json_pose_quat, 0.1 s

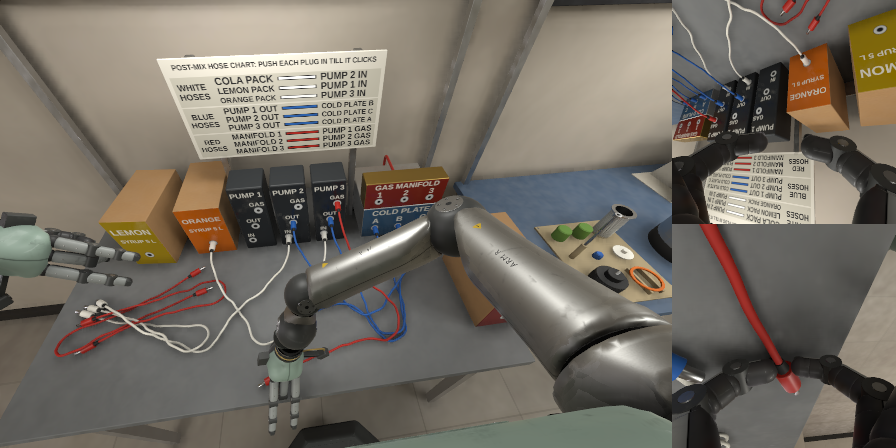R 312 111 2, -12 30 -95, -99 -14 8, 10, tips 0 -15 128, 23 102 129, 0 13 131, -23 103 129. L 492 387 331, 54 -39 -74, 58 82 -1, 26, tips 0 23 129, 23 -102 129, 0 -21 130, -23 -103 129. Base. Camera 132 -7 738, 66 -9 -74, -13 -99 0
{"right": {"position": [0.312, 0.111, 0.002], "rotation": [0.076, -0.739, 0.653, 0.146], "gripper": 0.010, "thumb": [0.000, -0.015, 0.128], "index": [0.023, 0.102, 0.129], "middle": [0.000, 0.013, 0.131], "ring": [-0.023, 0.103, 0.129]}, "left": {"position": [0.492, 0.387, 0.331], "rotation": [0.339, 0.281, 0.891, -0.112], "gripper": 0.026, "thumb": [0.000, 0.023, 0.129], "index": [0.023, -0.102, 0.129], "middle": [0.000, -0.021, 0.130], "ring": [-0.023, -0.103, 0.129]}, "base": [0.000, 0.000, 0.000]}

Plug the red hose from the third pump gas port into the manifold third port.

{"right": {"position": [0.311, 0.112, 0.001], "rotation": [0.075, -0.739, 0.653, 0.147], "gripper": 0.000, "thumb": [0.000, 0.003, 0.116], "index": [0.023, 0.096, 0.134], "middle": [0.000, -0.016, 0.107], "ring": [-0.023, 0.095, 0.135]}, "left": {"index": [0.023, -0.102, 0.130], "ring": [-0.023, -0.102, 0.129]}}
